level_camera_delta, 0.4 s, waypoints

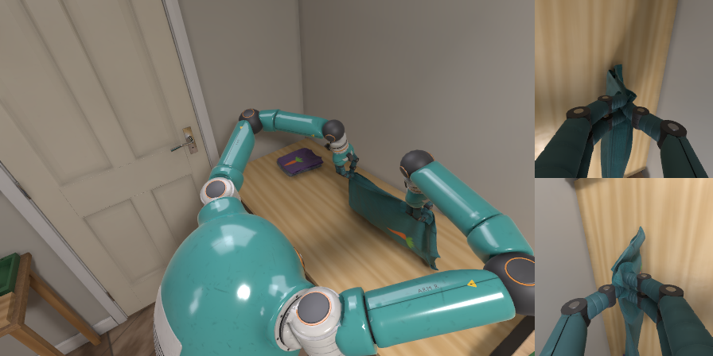R 388 622 605, 35 91 23, -80 42 -43, 0, tips 0 -7 145, 12 5 145, -12 6 146. L 242 659 884, 33 92 22, 77 -40 49, 0, tips 0 7 145, 12 -4 146, -12 -4 146. Base. Camera 1654, -7 59 80, 99 12 0

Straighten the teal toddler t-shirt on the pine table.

R575367547512495475500t500527482i500479489m500478488 L558385537513500480501t500472482i500522488m500523487 B500500500
